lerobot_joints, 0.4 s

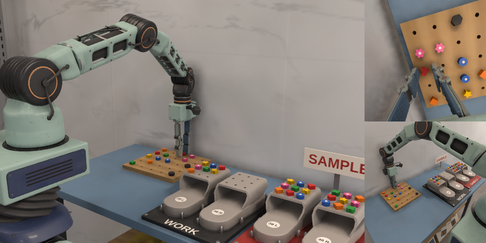R joints 2 70 18 56 -21 57 105, 679 67 40, -1 -1 -100, -100 -2 1, 32. Torso joints 418. Base. Camera -497 -849 536, 76 60 -25, 61 -79 -1
{"j1.pos": 2.3, "j2.pos": 69.9, "j3.pos": 18.1, "j4.pos": 56.0, "j5.pos": -20.6, "j6.pos": 57.2, "j7.pos": 104.9, "grip.pos": 23, "t1.pos": 417.7, "forward.pos": 0.0, "left.pos": 0.0, "turn_left.pos": 0.0}

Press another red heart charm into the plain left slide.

{"j1.pos": 2.3, "j2.pos": 69.9, "j3.pos": 18.1, "j4.pos": 56.0, "j5.pos": -20.6, "j6.pos": 57.3, "j7.pos": 104.9, "grip.pos": 5, "t1.pos": 417.7, "forward.pos": 0.1, "left.pos": 0.0, "turn_left.pos": 0.0}
